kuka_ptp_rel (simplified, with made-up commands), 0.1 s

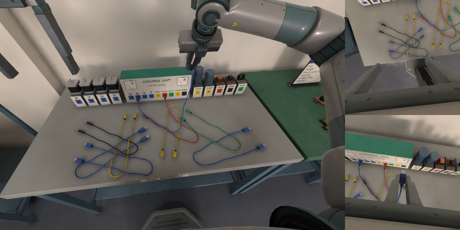R joints 100 36 -80 114 -106 94 77, 651 -148 297, 50 0 -87, -1 -100 0, 17. L joints 140 48 -107 113 128 -97 62, 455 257 423, 0 0 -100, 0 -100 0, 128. Torso joints 733. Base. Camera 133 -9 595, 65 -8 -75, -12 -99 0

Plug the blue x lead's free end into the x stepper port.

R: PTP_REL {A1 0.04, A2 -0.18, A3 -0.03, A4 -0.06, A5 -0.01, A6 0.08, A7 0.09}
R: GRIP(0.0)
L: PTP_REL {A1 -0.01, A2 0.19, A3 -0.02, A4 0.02, A5 -0.06, A6 -0.04, A7 -0.12}
SET_base({forward 0.0, left 4.6, turn_left 0.01})
